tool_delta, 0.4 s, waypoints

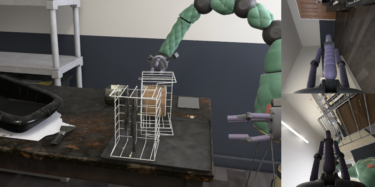R 76 328 1296, -16 -1 -99, 0 100 -1, 33. L 241 318 693, -96 16 25, 26 85 46, 45. Camera 555, 1 32 95, 100 -2 0

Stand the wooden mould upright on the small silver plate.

R468433509491543502540 L500500500
